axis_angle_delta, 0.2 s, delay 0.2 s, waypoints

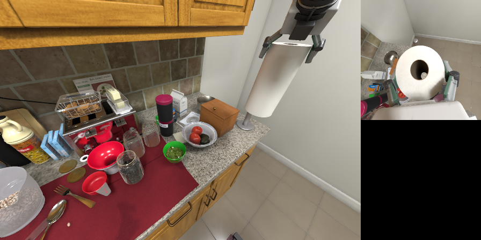R 580 100 1334, 64 -11 -76, -17 -98 -1, 105. Base. Head 23 38. Camera 60 234 1412, 73 31 -62, 39 -92 0

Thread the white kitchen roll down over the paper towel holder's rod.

position: -0.1 0.0 0.1; rotation: -0.77 -0.55 -0.33 0.2; gripper: 10.3
base: 0.9 -0.5 -1.5
